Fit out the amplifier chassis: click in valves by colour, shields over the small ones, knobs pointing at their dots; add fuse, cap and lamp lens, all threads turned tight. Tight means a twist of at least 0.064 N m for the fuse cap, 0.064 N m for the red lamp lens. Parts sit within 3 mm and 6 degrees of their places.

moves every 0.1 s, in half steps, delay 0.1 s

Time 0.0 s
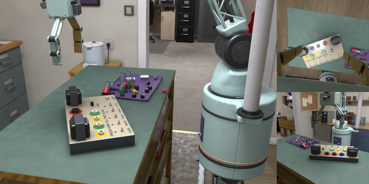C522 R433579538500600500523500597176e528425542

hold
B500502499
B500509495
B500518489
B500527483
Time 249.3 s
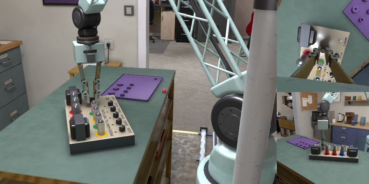C522 R449627557500600500598500522020e504457497

R500498500500578500500
R500498500500578500500
R500496500500578500500
R500496500500578500500
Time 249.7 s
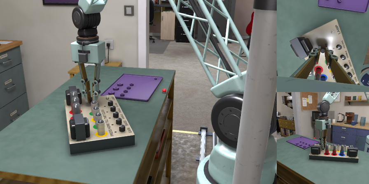C522 R449627557500600500595500470020e504457497

R500496500500578500500
R500496500500578500500
R500496500500578500500
R500496500500578500500
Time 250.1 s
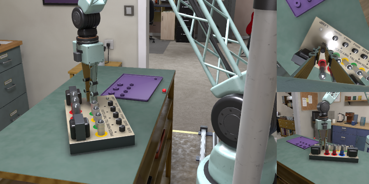C522 R449627557500600500561500421020e504457497

R500496500500578500500
R500496500500578500500
R500496500500578500500
R500496500500578500500
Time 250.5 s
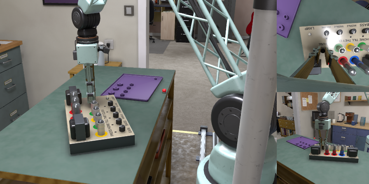C522 R449627557500600500506500400020e504457497

R500496500500578500500
R500496500500570500500
R500496500500542500500
hold
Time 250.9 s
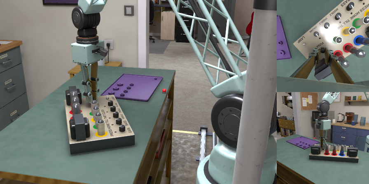C522 R449628557500600500449500414020e504457497

hold
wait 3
R500492500
hold
hold
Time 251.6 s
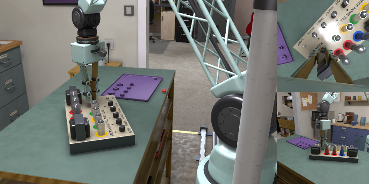C522 R449628557500600500439500421020e504457497

R500500500
hold
hold
hold
R500500500500500500510
R500500500500500500508
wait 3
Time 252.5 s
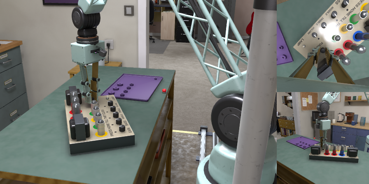C522 R449627557500600500439500421028e504457498

hold
R500498500500488500500
R500496500500458500500
R500494500500432500500
R500496500500422500500
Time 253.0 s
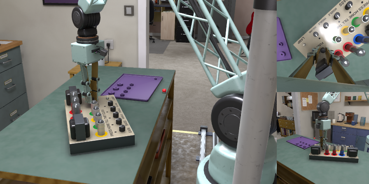C522 R449627557500600500451500413028e504457497

R500498500500422500500
R500500500500422500500
R501500498500420500500
R501500498500418500500
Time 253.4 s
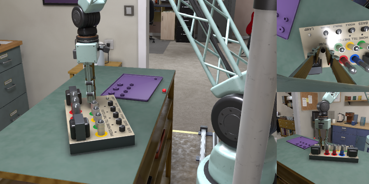C522 R449627557500600500509500400028e504457497

R500500500500418500500
R500500500500418500500
R500500500500418500500
R500500500500420500500
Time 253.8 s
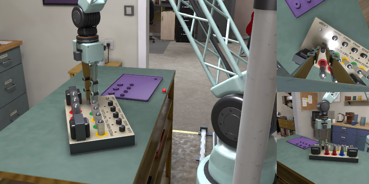C522 R449627557500600500566500425028e504457497

R500500500500420500500
R500500500500420500500
R500500500500422500500
R500500500500422500500
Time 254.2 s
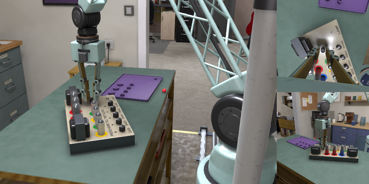C522 R449627557500600500598500478028e504457497

R500500500501422498500
R500500500501422498500
R500500500500422500500
R502500501500422500500
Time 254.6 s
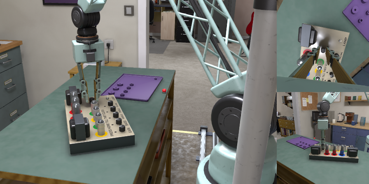C522 R449627557500600500593500537028e504457497

R502500501500422500500
R500500500500422500500
R500498500500430500500
R500500500500460500500
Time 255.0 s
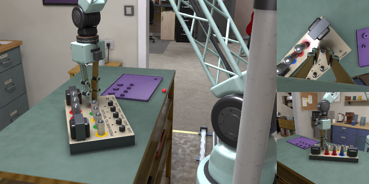C522 R449627557500600500555500583028e504457497

hold
hold
R500500500500500500488
hold
hold
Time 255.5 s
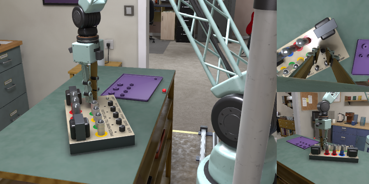C522 R449627557500600500539500592028e504457497

hold
hold
hold
R500498500500508500493
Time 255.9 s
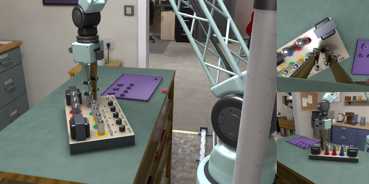C522 R449627557500600500539500592021e504457497

R500498500500538500504
R500498500500566500500
R500498500500576500500
R500498500500578500500
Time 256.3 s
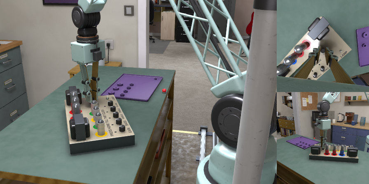C522 R449627557500600500568500573021e504457497

R500498500500578500500
R500498500500578500500
R500498500500578500500
R500498500500578500500
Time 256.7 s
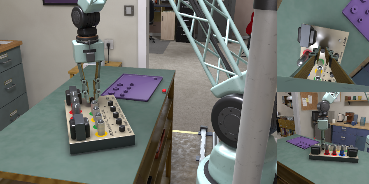C522 R449627557501600500598499521021e504457497

R500498500500578500500
R500498500500578500500
R500498500500578500500
R500498500500580500500
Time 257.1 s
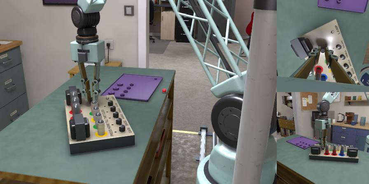C522 R449627557501600500593499462021e504457497

R500498500500582500500
R500498500500582500500
R500498500500580500500
R500498500500580500500
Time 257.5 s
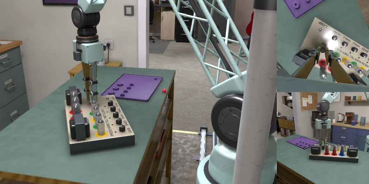C522 R449627557500600500553499415021e504457497

R500498500500582500500
R500498500500580500500
R500498500500578500500
R500498500500578500500
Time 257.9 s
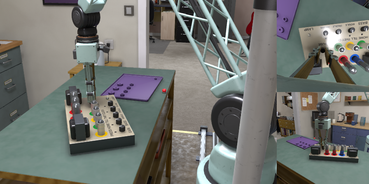C522 R449627557500600500501500400021e504457497

R500498500500578500500
R500498500500574500500
R500498500500548500500
R500498500500518500500
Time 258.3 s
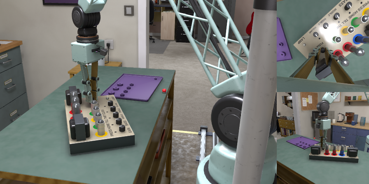C522 R449627557500600500442500419020e504457497

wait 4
R500500500
hold
hold
R500500500500502500510
hold
hold
hold
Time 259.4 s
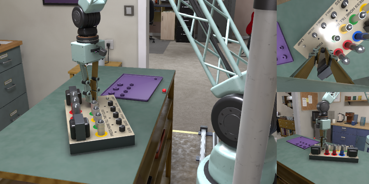C522 R449627557500600500439500421022e504457497

hold
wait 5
R500502500
hold
hold
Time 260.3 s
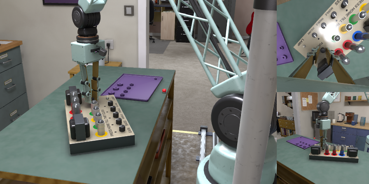C522 R449627557500600500439500421030e504457497

hold
R500486500
R500470500
R502454501500496500500
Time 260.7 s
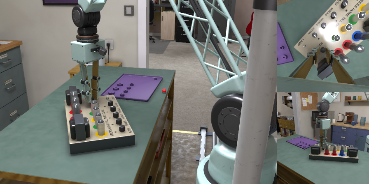C522 R449625557500600500439500421030e505457497

R508450507500490500500
R533456526500480500500
R559468546500472500506
R575482560500468500500
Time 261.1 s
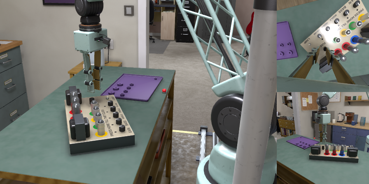C522 R454615561500600500448500415030e510452493

R578488564498464499500
R580494565501464498500
R581498565501464498500
R582498564501464498500
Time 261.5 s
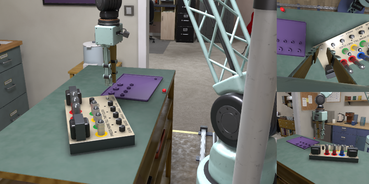C522 R471613575499600499473499404036e520451499

R581502565503464497500
R580504563503464497500
R580506565502464496500
R580508565502464496500
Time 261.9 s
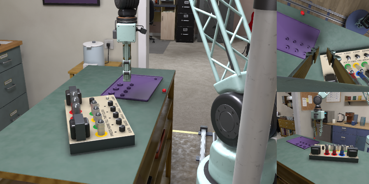C522 R489613588499600499501499400036e529452507

R580508565503464497500
R580508563503464497500
R580512565503466497500
R578518564503466499500
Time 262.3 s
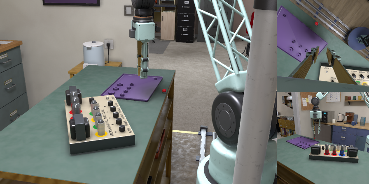C522 R507614602499600499528499404036e537456515

R578520564503464499500
R577528561503464497500
R573538560503464497500
R566552550503466497500
